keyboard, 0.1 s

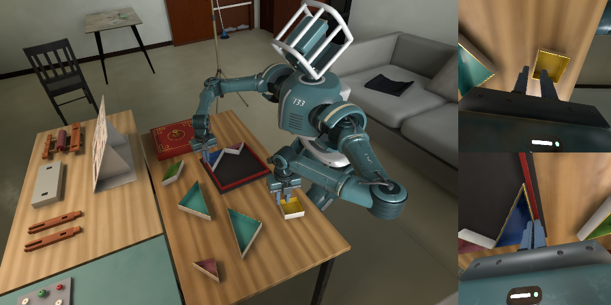R -172 816 962, 0 100 0, -90 0 -43, 2. L 136 784 665, 0 100 1, 98 -1 19, 24. Base. Camera 858, -5 63 77, 100 8 0

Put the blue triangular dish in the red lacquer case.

R> z14 L> f9
